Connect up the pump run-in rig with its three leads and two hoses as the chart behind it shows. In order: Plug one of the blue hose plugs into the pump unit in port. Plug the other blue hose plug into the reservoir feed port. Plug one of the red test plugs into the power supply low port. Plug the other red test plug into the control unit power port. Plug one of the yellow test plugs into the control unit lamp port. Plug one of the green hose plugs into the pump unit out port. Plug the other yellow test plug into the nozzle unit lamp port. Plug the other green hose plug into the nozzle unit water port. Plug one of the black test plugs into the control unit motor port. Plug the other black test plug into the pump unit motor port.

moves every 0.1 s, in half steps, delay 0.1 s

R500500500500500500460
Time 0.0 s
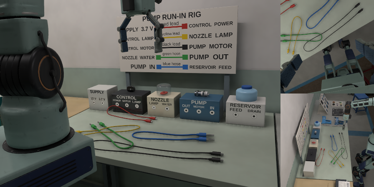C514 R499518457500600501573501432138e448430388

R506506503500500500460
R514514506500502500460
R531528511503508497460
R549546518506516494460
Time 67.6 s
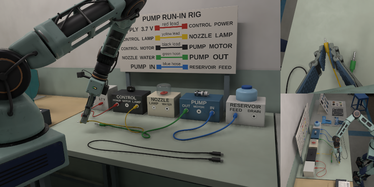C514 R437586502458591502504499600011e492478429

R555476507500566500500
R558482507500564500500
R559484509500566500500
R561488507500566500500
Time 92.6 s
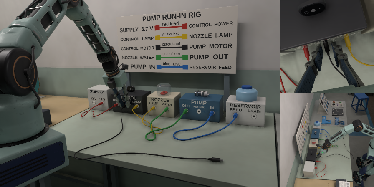C514 R474588552518591536589500455027e440470461

R509454446
R521450419500508500500
R536458400500520500500
R547468388500530500500
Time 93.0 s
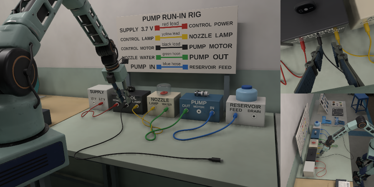C514 R477579541520591536588500453027e440459453

R555478386500538500500
R562486387499542499500
R567492391497544500500
R571496390497546500500
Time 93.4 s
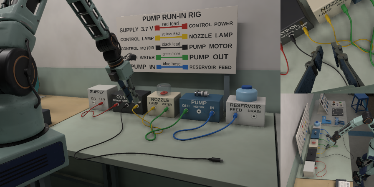C514 R488574517529591531573500432027e436449442

R575498391499544499500
R577502393499544499500
R577504395499544499500
R578506394499546499500
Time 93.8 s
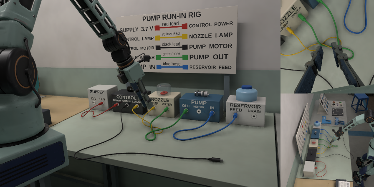C514 R504573493537591520547500412027e435446438

R578508394499546499500
R577512395499544499500
R577514393499544499500
R575516394499544499500
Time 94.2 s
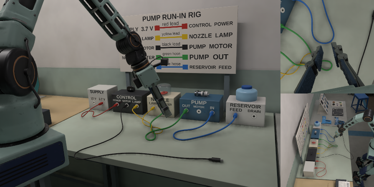C514 R521575471542591506515500401027e440447439

R574518398499544499500
R572522400499540499500
R571524398499538499500
R562524407500530497500
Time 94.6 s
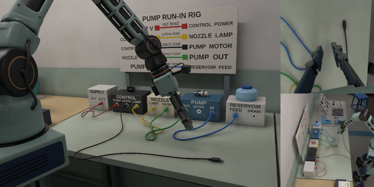C514 R537579448542591492483499401027e450451441

R550522425501518499500
R534518446500508500500
R523512463
R511508480
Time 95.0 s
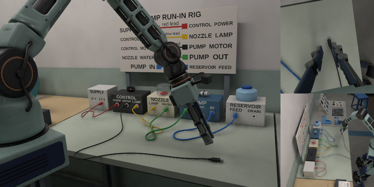C514 R549584431540591486468500405027e462456439

hold
hold
hold
R503516503
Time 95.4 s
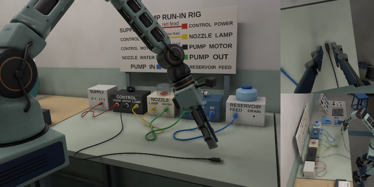C514 R550585429540590486468500405027e464456438

R506536506
R507552504
R503558503
R501544501501500499500
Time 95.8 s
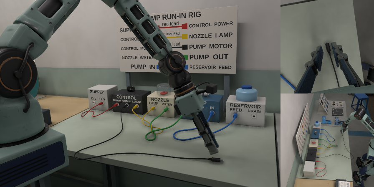C514 R551592429540591486468499405027e468461440

R500528500
R499512499
hold
R500504500499500501473
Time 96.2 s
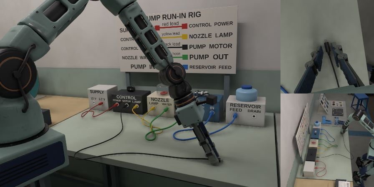C514 R551599429541590486467500405027e471465441

hold
hold
R497504497500500500500
R499502499
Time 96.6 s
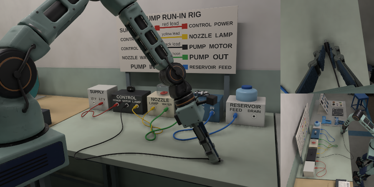C514 R551599430540590486468500405012e471465442

hold
hold
hold
R500488500
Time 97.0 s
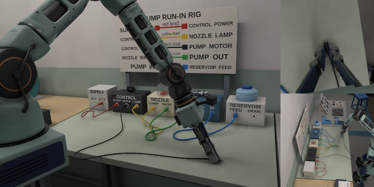C514 R551599430541590486468500405012e472465441

R499470504
R497444520500490500500
R494428534500478500500
R490432555500458500500
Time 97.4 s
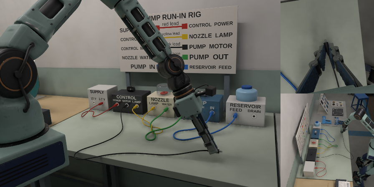C514 R551590432542590488473500404012e468460440

R486448574499442501500
R483466582499434501500
R481478586501432501500
R481486589501434501500
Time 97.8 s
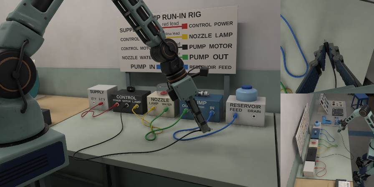C514 R547580448543590506516499401012e464450429

R481492592501432501500
R483502593501432501500
R487506592503432500500
R491514590504434501500
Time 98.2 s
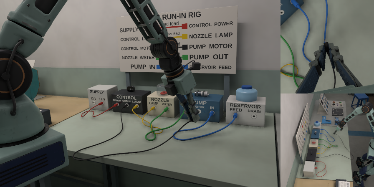C514 R543579468534590525562498421011e471449417

R493522586503438503500
R498528578501452501500
R500530571503468500500
R500524551503484500500
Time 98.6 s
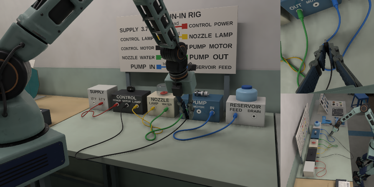C514 R542583486521591537588499452011e486458411

R501516530
R501508513
hold
hold
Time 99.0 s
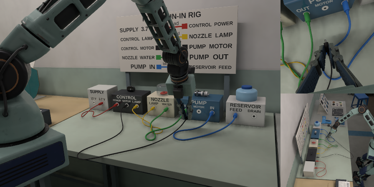C514 R542586491519590539590500456011e490463414

hold
hold
R517502517
R534506537500502500500
R545510551
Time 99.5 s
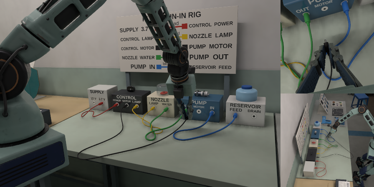C514 R544586493519590539590500456011e490464414

R549508555
R542504548
R532504541501502499500
R520502531
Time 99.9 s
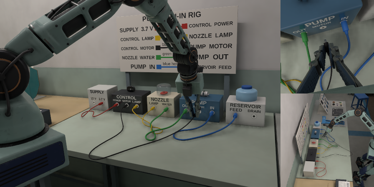C514 R554588504519591538590500455011e494474422

R514500523
R510500516
R507498516
R507500516
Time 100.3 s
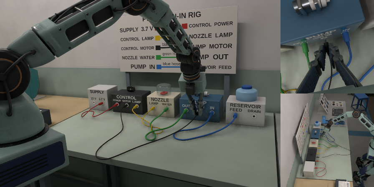C514 R557588509520590538589500455011e495479425

R508500517
R513498521
R514498525
R516500524
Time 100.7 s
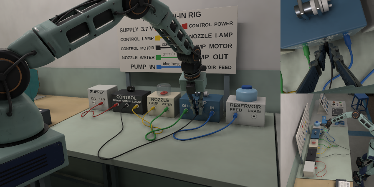C514 R558588511518591537589500455012e495481427

R511498517
hold
hold
R507498507
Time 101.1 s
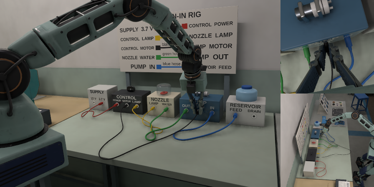C514 R558588512518591537589500455012e495483428

R503498500
R503496497
hold
hold
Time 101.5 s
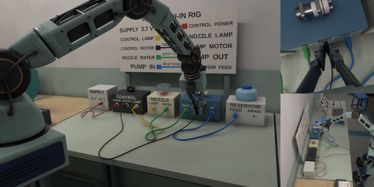C514 R558589512519590538589500455012e495481427

R501496499500500500515
hold
hold
R500502500
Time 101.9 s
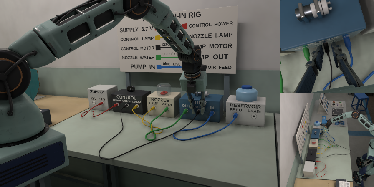C514 R558588512519590538589500455027e495481427

R499496499
R497484494
R492464483
R484444467
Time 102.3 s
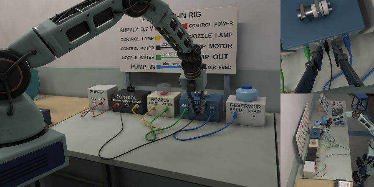C514 R558586511519590538589500455027e495480426

R477430455
R470420442500500500500
R468418433500500500540
R465418428499500501540
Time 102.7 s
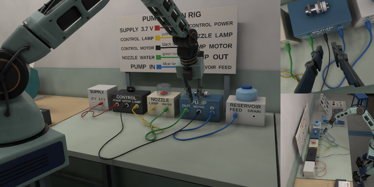C514 R552570500520590539589499455027e489465418

R463424429500500503540
R463428429499500501540
R466436435499500501540
R470446445500500503540
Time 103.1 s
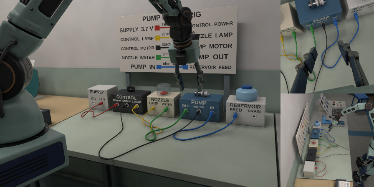C514 R545554484521590539589499454068e478449404

R479460456500498503540
R486474472499498501540
R493488487499500501535
R497496497
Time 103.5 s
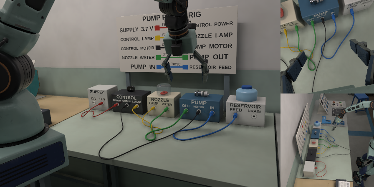C514 R540546476520590539589499455124e470442396

hold
hold
hold
hold
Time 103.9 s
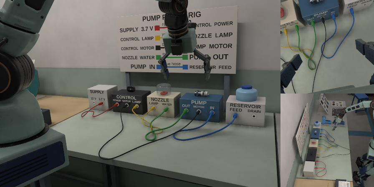C514 R540546476520590538589500455138e469442396

hold
hold
hold
hold
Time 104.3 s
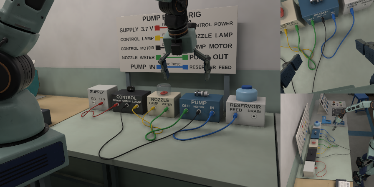C514 R540546476520590538589500455138e469442396

done
